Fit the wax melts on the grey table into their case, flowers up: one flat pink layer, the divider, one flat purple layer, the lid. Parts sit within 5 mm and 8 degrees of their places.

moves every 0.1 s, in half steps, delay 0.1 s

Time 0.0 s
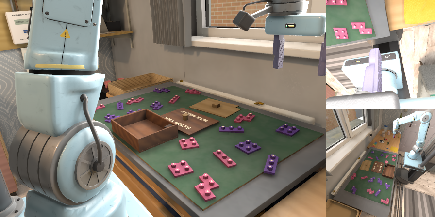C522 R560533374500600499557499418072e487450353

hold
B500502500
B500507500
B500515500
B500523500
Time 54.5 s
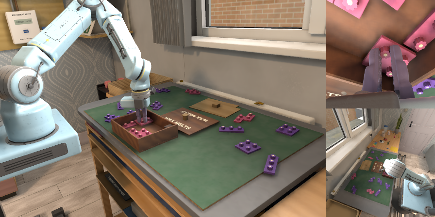C522 R478602475500600499401500517012e436492513

R499508502
R498506507
R500504506
hold
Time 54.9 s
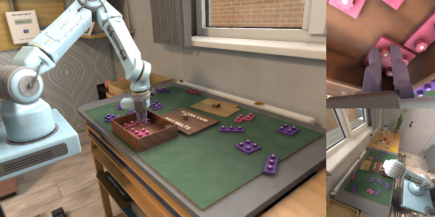C522 R477603475500600499401500517012e436493514

R501502502
R501502502499500498500
hold
hold
R501502502500500500505
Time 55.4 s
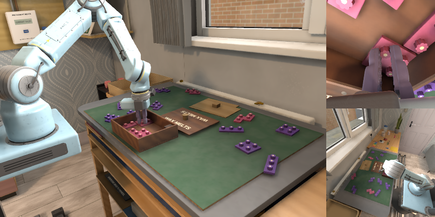C522 R477603475501600498401501517012e436493514

hold
hold
hold
hold
R500498500
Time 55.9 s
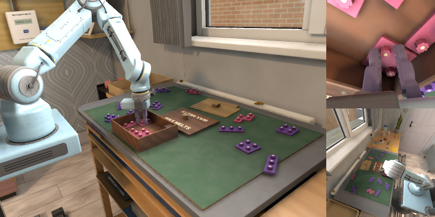C522 R477603476501600498401501517017e436493515

R502492499
R502474499
R499454504501498502500
R494440529501494502500
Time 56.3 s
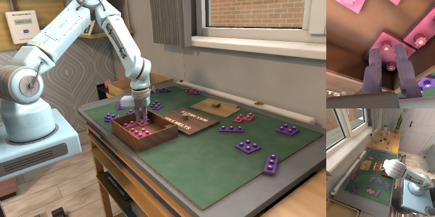C522 R477598476500600499401500517017e433489513

R490440557500488500500
R485454582500484500500
R483470595500482500500
R483482603500478500500e433504533
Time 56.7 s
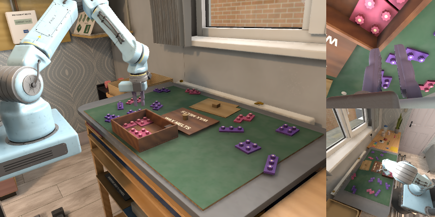C522 R475588492500600499400500506017e418483516

R480492606500478500500
R481500604500478500500
R481504604500478500500
R481510604500478500500
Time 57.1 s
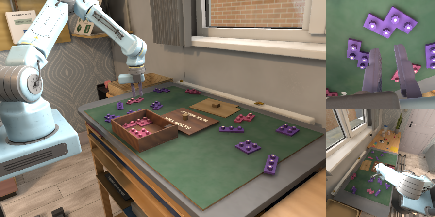C522 R471587515501600499401500489017e406486523

R481516604500478500500
R483520603502480499500
R483526601502480499500
R484534591500480500500
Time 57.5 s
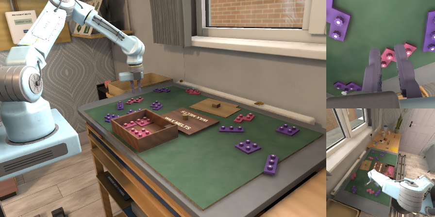C522 R466591537501600499404500473017e400493529

R485542576500484500500
R493540546500490500500
R496532520
R499518504
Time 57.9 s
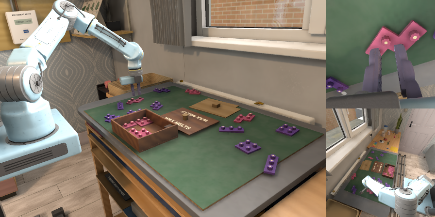C522 R464600549501600498406500465017e400501534

hold
hold
hold
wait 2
R500510500502500499500e499508504
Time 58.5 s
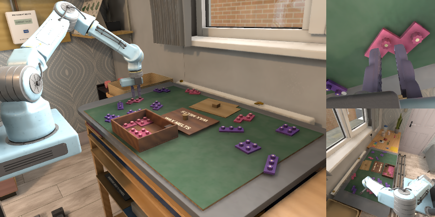C522 R464600549501600499406500465017e400501534

R500520500e502514508
R500522500e504516507
R500518500
hold
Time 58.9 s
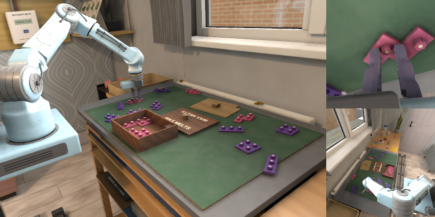C522 R464605549501600499406501465017e400504535

hold
hold
hold
R500500500500500500493
hold
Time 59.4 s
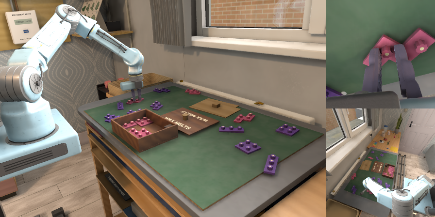C522 R464605549501600499406501465015e400504535

hold
hold
R502498499
R500486494500500500497
R502472485500502500500
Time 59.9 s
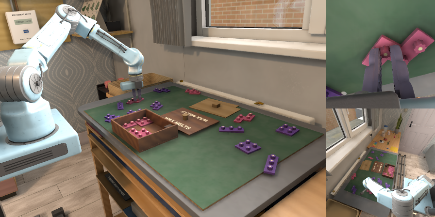C522 R464604548501600499406501465012e400503535

R505464461500508500500
R508462437501512502500
R511464417500514500500
R514470408500516500500
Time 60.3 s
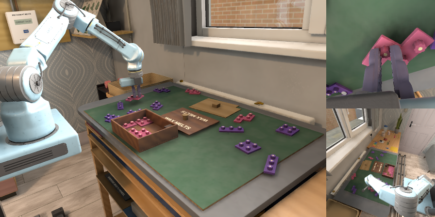C522 R466596538501600500404500471012e402494530

R513476406500518500500
R514478402498518501500e524470474
R512480402498518501500e526474475
R513484404500518500500e531474472
